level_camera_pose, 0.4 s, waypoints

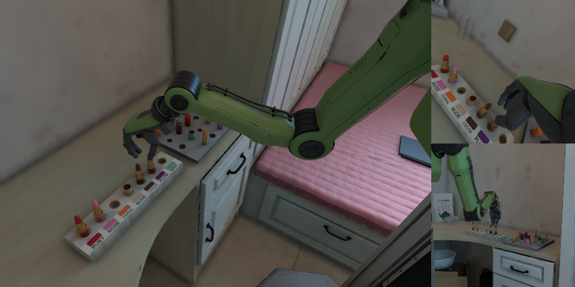R -152 492 498, 0 100 0, -97 0 26, 21, tips 15 29 124, 24 65 125, 6 65 125, -10 40 62. Camera 601, 4 67 74, 100 -6 0
R462623375500600500403500526021t500500500i500500500m500500500r500500500

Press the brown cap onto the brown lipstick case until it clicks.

R474623408500600500424500566024t500498500i500501500m501502500r500500504
